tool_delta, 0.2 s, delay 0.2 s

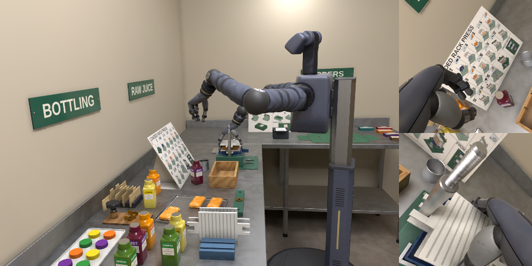R 167 477 1843, 13 99 0, -97 13 20, 96, tips 15 -19 120, 21 113 120, 3 101 125, -13 109 121, -28 109 99. L -8 246 1466, 0 100 0, 75 0 -66, 20, tips 15 -29 125, 24 -64 126, 6 -64 125, -10 -41 66, -21 -39 59. Base. Camera 1414, -1 21 98, 100 5 0

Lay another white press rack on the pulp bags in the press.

R501500506500501500499t499507502i501495502m501496501r500496501l500500500 L499500500t500500500i500500500m500501500r500500500l500500500 B500500500
